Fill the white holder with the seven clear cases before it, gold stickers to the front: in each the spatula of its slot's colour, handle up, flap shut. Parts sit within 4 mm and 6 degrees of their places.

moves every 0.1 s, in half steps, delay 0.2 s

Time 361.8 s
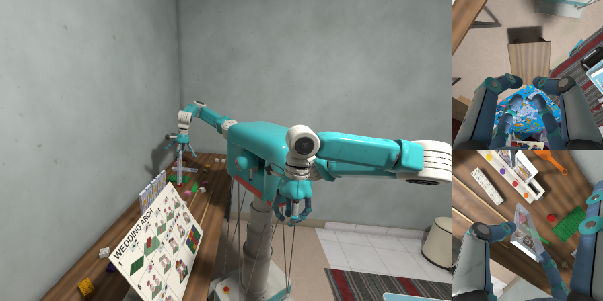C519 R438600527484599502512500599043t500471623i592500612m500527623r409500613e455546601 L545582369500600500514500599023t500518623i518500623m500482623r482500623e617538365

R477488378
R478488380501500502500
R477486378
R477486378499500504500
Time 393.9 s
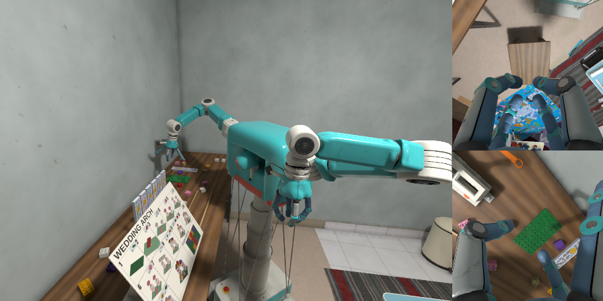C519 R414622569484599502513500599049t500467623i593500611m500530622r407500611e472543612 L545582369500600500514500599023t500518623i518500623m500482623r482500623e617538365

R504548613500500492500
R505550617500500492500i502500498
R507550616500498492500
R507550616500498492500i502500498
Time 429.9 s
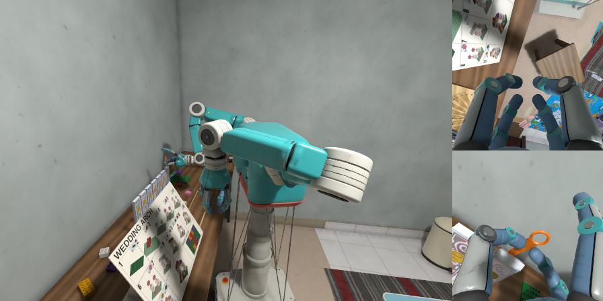C519 R417615529402516514514500599010t500488611i575500622m500512611r406500609e458546562 L495582379500600500553500585023t500518623i518500623m500482623r482500623e559538346

hold
hold
hold
R496482499499500496500
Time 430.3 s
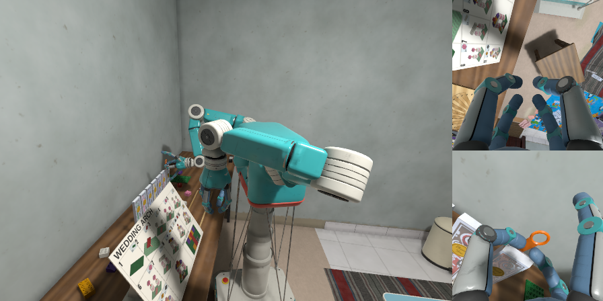C519 R417617529402516514514500599010t500488611i575500622m500512611r406500609e458547560 L495582379500600500553500585023t500518623i518500623m500482623r482500623e559538346

R490466501498500494500
R492448502498500494500
R496430501
R500416500499500498500
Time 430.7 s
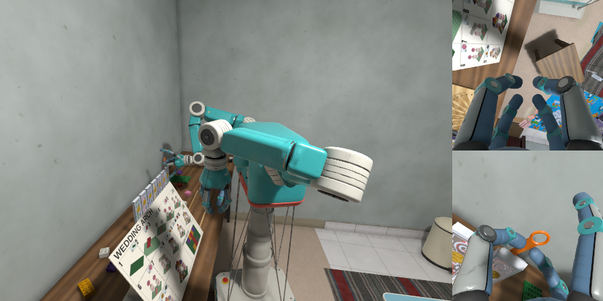C519 R415613529403519514514501599010t500488611i575500622m500512611r406500609e459544562 L495582379500600500553500585023t500518623i518500623m500482623r482500623e559538346

R504412499e534428524
R506412498e536430525
R506416500e537440523
R508432500
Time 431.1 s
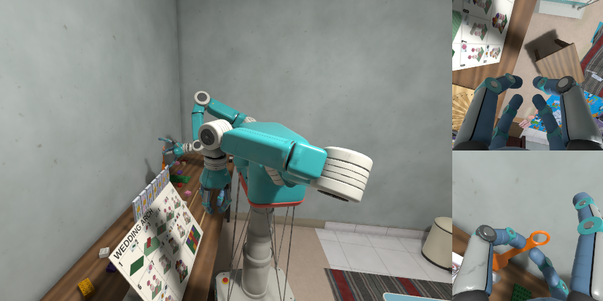C519 R415595529403521514514501599010t500488611i575500622m500512611r406500609e465530568 L495582379500600500553500585023t500518623i518500623m500482623r482500623e559538346

R510454499
R506474500
hold
hold
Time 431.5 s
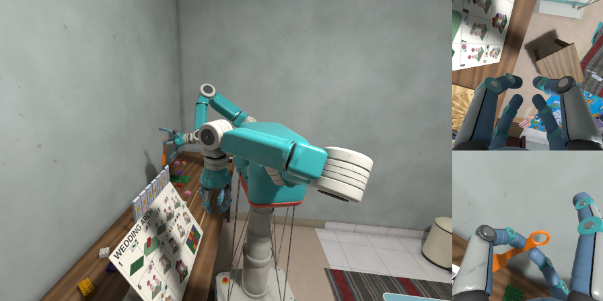C519 R417583529403521514514501599010t500488611i575500622m500512611r406500609e472519572 L495582379500600500553500585023t500518623i518500623m500482623r482500623e559538346

hold
R502506499
R501514498499500498500
R501516498
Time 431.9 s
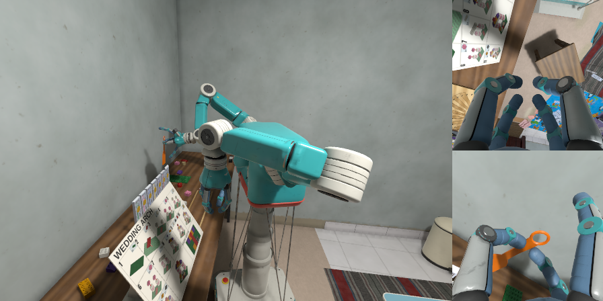C519 R417583529403521514514501599010t500488611i575500622m500512611r406500609e472519572 L495582379500600500553500585023t500518623i518500623m500482623r482500623e559538346

R504512499499500498500
R506506500
R508500500
R508498500
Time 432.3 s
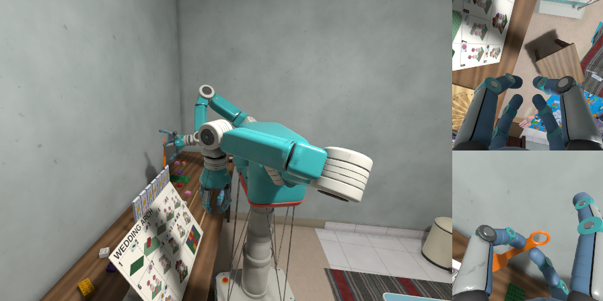C519 R417586529403522514514501599010t500488611i575500622m500512611r406500609e470521571 L495582379500600500553500585023t500518623i518500623m500482623r482500623e559538346

R508498500
R508496498
R508496498
R506496500
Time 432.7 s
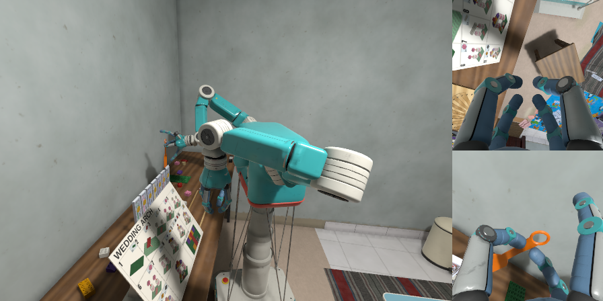C519 R418586529403522514514501599010t500488611i575500622m500512611r406500609e470521571 L495582379500600500553500585023t500518623i518500623m500482623r482500623e559538346

R504498501
hold
hold
R506496498
R510496499
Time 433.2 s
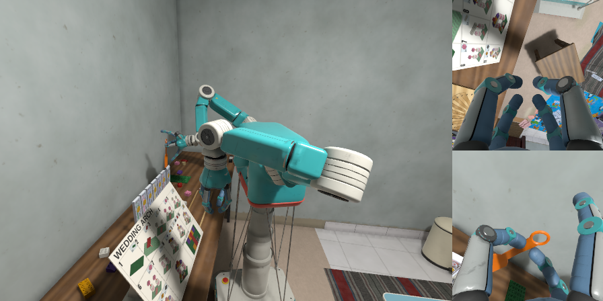C519 R419586529403522514514501599010t500488611i575500622m500512611r406500609e470521571 L495582379500600500553500585023t500518623i518500623m500482623r482500623e559538346

R510498499
R508498500
R508498500
R508496500
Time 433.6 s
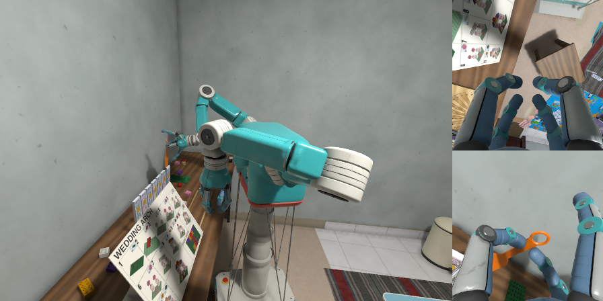C519 R421586528403522514514501599010t500488611i575500622m500512611r406500609e470521571 L495582379500600500553500585023t500518623i518500623m500482623r482500623e559538346

hold
hold
hold
R490498501500500494500
